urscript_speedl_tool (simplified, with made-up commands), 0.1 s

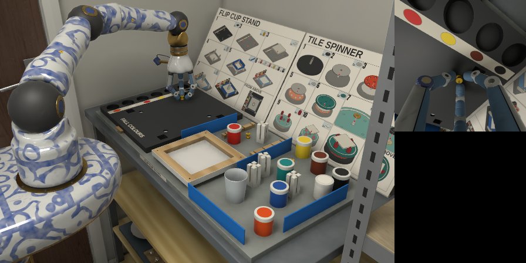R -69 593 1317, 2 100 -3, 83 0 57, 19, tips 0 -18 147, 14 8 146, -16 9 147. Base. Camera 644, -1 49 87, 100 3 0

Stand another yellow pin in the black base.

speedl(in_tool([0.000, 0.000, 0.000, 0.00, 0.00, 0.00]), a=5)
rq_move(218)
set_thumb([0.000, 0.000, 0.000])
set_index([0.000, 0.000, 0.000])
set_middle([0.010, -0.008, 0.001])
set_base([0.000, 0.000, 0.00])
